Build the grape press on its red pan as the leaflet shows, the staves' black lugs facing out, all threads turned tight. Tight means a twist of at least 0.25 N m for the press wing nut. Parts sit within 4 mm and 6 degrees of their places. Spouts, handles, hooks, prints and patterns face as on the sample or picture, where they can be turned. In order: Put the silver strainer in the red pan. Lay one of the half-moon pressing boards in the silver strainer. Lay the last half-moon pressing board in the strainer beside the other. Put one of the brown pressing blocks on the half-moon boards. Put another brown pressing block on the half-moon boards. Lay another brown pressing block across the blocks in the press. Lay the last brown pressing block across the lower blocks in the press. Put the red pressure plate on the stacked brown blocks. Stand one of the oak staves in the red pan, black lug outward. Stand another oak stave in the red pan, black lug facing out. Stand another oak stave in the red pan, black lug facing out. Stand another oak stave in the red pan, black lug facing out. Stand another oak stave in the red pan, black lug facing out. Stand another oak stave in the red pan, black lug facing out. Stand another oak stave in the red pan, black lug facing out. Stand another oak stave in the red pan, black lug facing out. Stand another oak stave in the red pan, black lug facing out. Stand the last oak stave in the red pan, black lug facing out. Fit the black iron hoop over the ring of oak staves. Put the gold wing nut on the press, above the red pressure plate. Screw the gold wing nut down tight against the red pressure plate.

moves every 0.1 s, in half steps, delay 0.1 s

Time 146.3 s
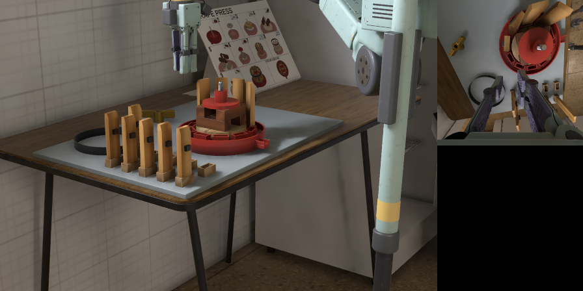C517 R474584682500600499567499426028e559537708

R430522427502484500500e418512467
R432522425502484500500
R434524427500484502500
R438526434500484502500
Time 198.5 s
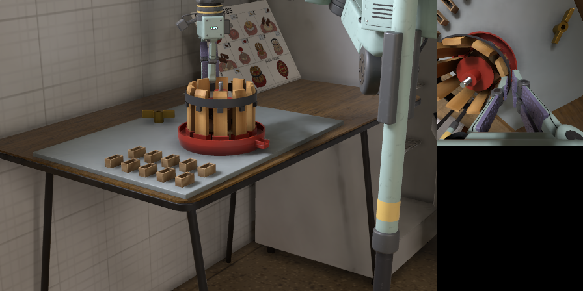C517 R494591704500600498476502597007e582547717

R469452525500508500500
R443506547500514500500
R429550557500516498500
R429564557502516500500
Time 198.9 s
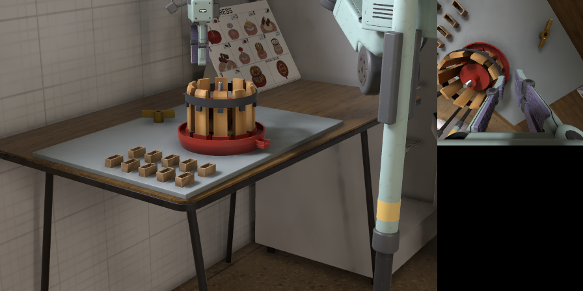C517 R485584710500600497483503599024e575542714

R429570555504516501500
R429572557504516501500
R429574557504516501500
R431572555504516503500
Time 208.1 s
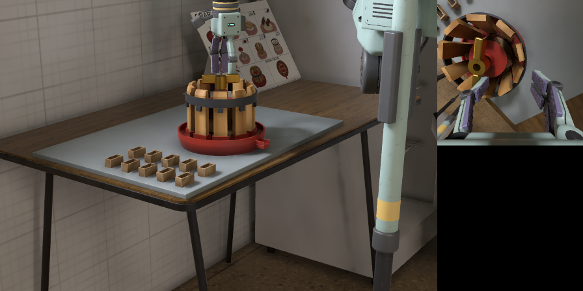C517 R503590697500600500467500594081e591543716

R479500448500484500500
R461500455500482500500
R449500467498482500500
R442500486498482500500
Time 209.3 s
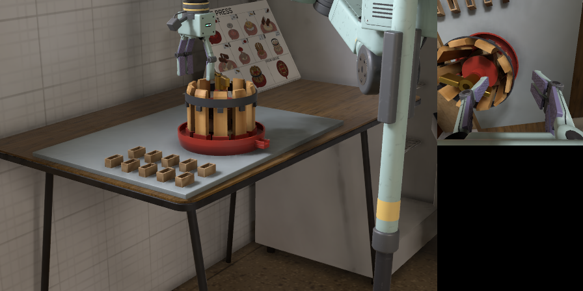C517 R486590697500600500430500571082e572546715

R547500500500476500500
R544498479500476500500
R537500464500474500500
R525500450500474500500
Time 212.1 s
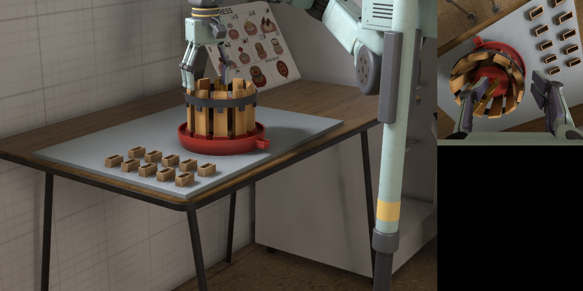C517 R489590669500600500412500453082e565549715

R457500515500484500500
R468500531500484502500
R482500544500484502500e506492499
R501500549500486500500e530480503
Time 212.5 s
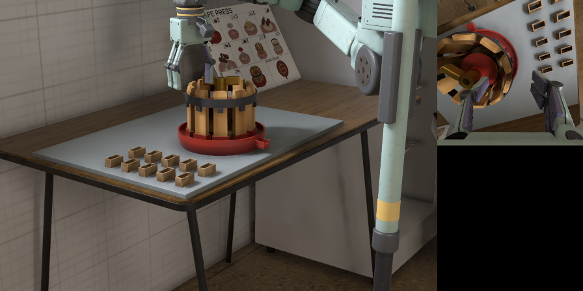C517 R483590674500600500417500444082e560550714

R518498546500488500500e539486507
R536500537500490500500e547500512
R546500526500490500500
R554500507500490500500
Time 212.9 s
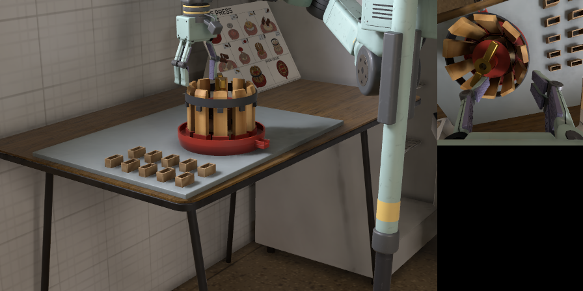C517 R489590683500600500423500436081e571548716

R553500489500492500500
R548500472500494498500
R538500460500496498500
R521500463
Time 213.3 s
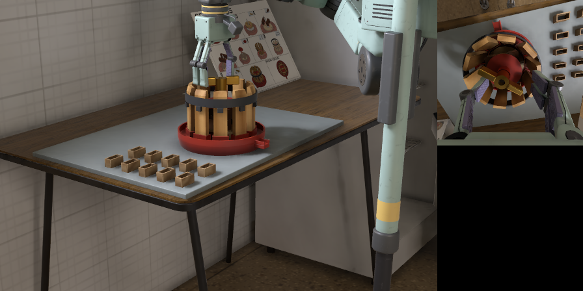C517 R499590678500600500426500432082e578549717

R509500473500498500500
R502500500
R501500527
R501500541
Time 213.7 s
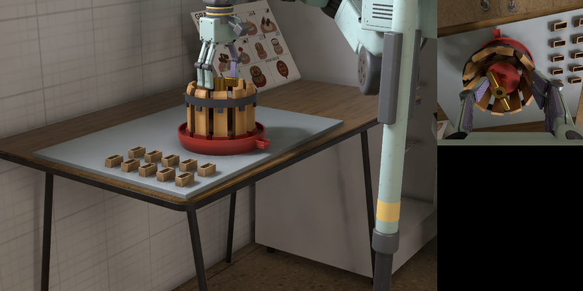C517 R500590677500600501427500432082e578549717

R501500539
R500500524
hold
R500500500
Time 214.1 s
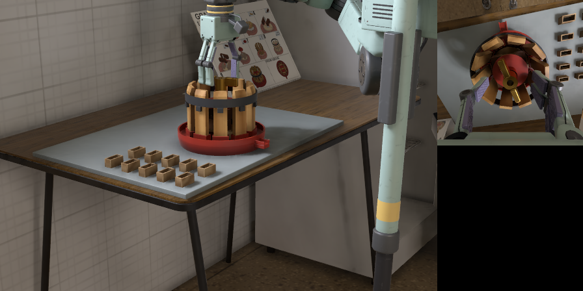C517 R500590683500600500427500432082e580550718

hold
R500500500500500500460
R500502500500496500460
R500504500500490500460
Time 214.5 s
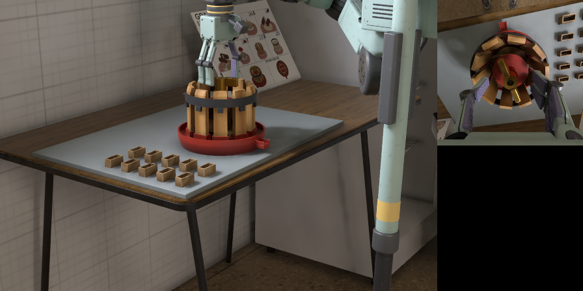C517 R500590683500600500427500432080e580550718

R500506500500488500460e502494498
R500504500500490500460e507486497
R500502500500494500460e507482495
R500502500e507482495
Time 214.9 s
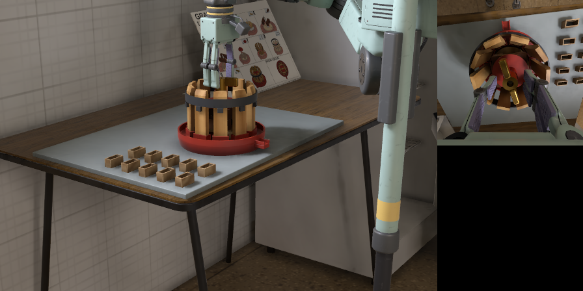C517 R500591683500600500433500426043e581548717

Re505488497
hold
hold
R500500500500502500500
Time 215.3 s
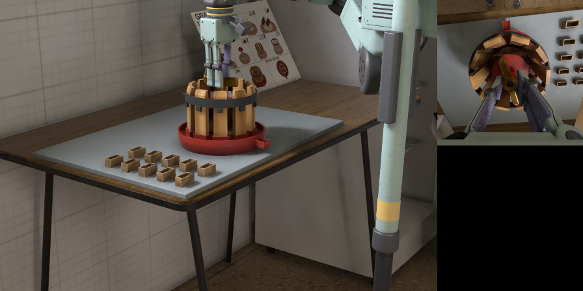C517 R500591683500600500433500426027e582547717

R500500500500514500500
R500500500500532500490
R500500500500556500500e505490497
R500502500500578500500
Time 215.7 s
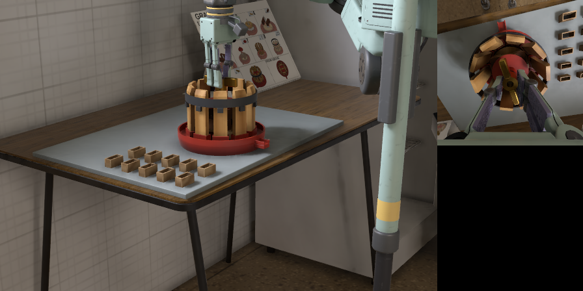C517 R500591683500600500421500438026e582545717

R500502500500588500500
R500502500500592500500e510472490
R500502500500592500500e507486495
R500502500500590500500e499508504
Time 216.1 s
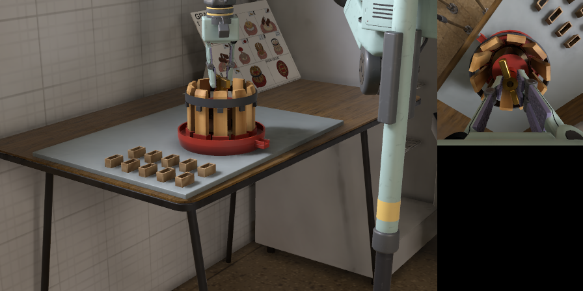C517 R500591683500600500400500506026e584540715

R500502500500588500500
R500502500500586500500e502502500
R500502500500570500500e499514506
R500500500500554500500
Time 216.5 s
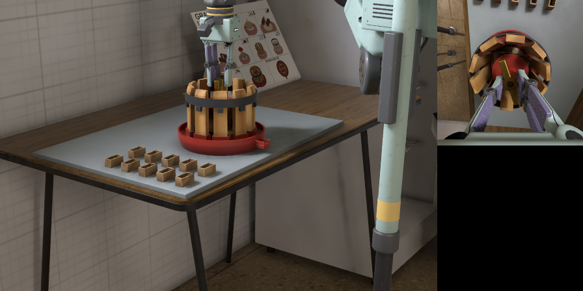C517 R500591683500600500420500560026e584541715

R500500500500544500500
R500500500500538500500
R500500500500532500500
R500500500500526500500e499508504
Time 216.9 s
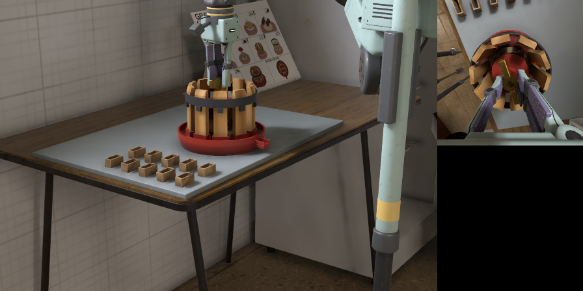C517 R500591683500600500439500579026e584539714

R500500500500516500500
hold
R500500500500506500500
hold
R500500500500504500534
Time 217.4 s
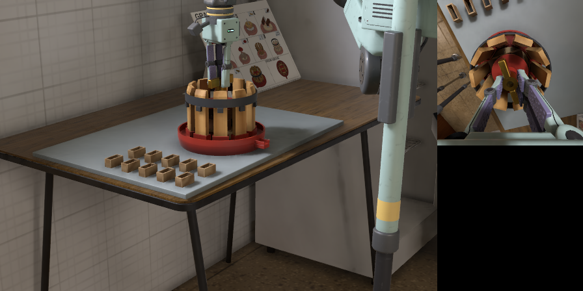C517 R500591683500600500443500582026e584541715

R500500500500500500500
R500500500500494500500
hold
R500498500500498500540
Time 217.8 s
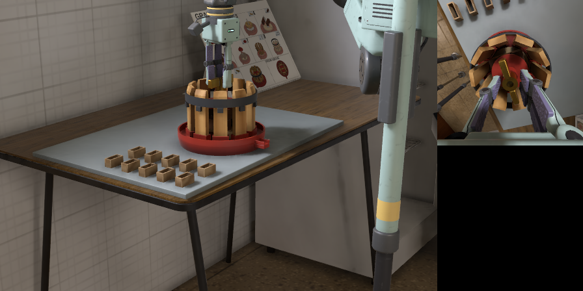C517 R500591683500600500441500580047e584541715

R500482500500500500540
R500462500500500500540
R505434497500500500536
R511414494
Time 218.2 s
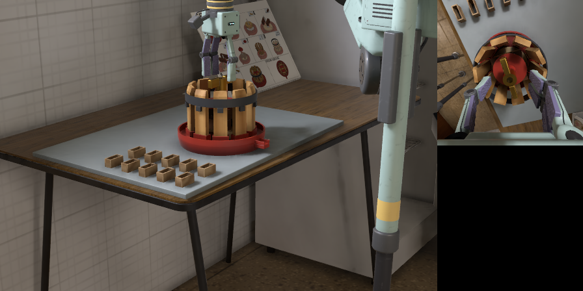C517 R500583682500600500440500580082e584538714

R518410491
R522420488
R521442487
R516466491
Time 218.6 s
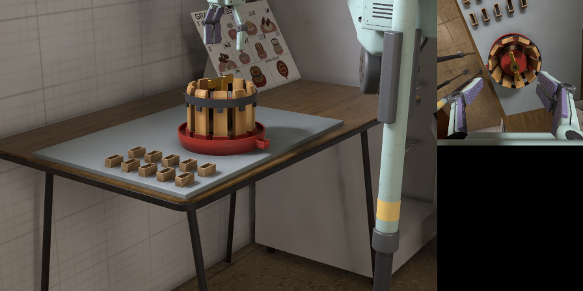C517 R504568681500600500441500580100e585532711

R507486495
hold
hold
hold
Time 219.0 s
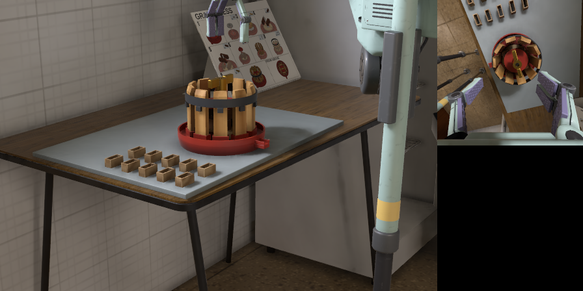C517 R505565680500600500441500580100e586530710

hold
hold
hold
hold
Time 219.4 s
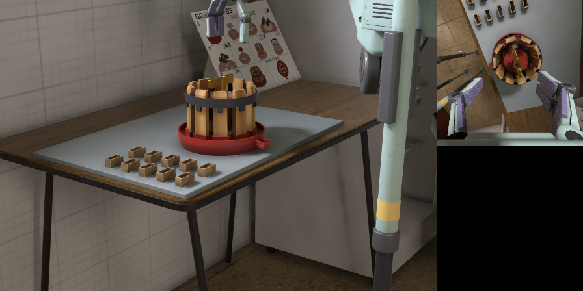C517 R505565680500600500441500580100e586530710

hold
hold
hold
hold
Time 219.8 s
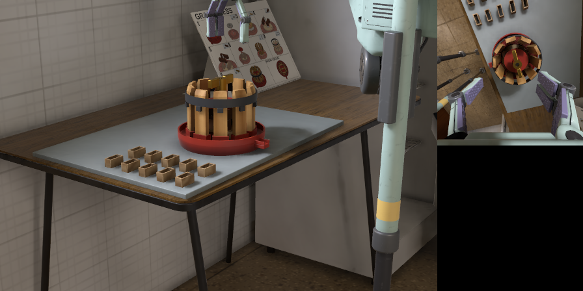C517 R505565680500600500441500580100e586530710

done
